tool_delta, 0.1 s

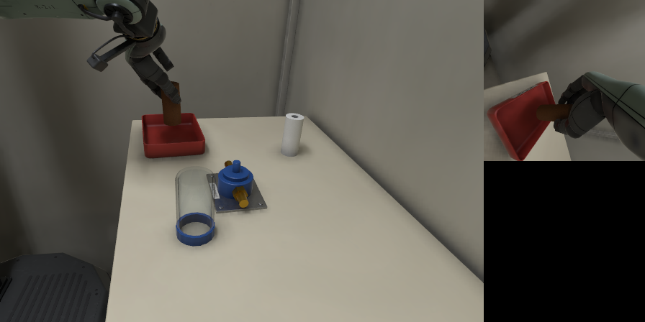R -145 230 694, 46 83 31, -56 0 83, 32, tips 20 28 148, 31 79 150, 8 78 150, -14 52 68. Camera 346, 3 49 87, 100 -7 0

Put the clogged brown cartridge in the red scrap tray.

R509500513500500500485t501519495i499490497m500490497r500500500
